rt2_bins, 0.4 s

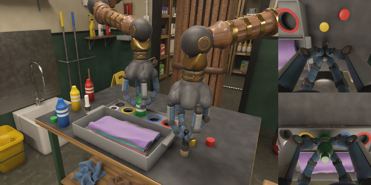R 634 2 101, 0 0 -100, 71 70 0, 38, tips 0 -28 179, 30 0 179, 0 29 179, -28 0 178. L 722 234 85, 0 -1 -100, -70 71 0, 13, tips 0 18 178, 16 0 180, 0 -15 179, -16 0 180. Base. Camera 1231 398 428, -77 -52 -37, -56 83 0

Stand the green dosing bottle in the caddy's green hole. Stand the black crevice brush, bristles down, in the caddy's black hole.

0 128 128 122 128 128 128 225 128 128 128 127 129 129 128 128 128 128 128 128 128 128 128 128 128 128 255 128 128 128 128 128 128 128 128 128 128 128 128 128 128 128
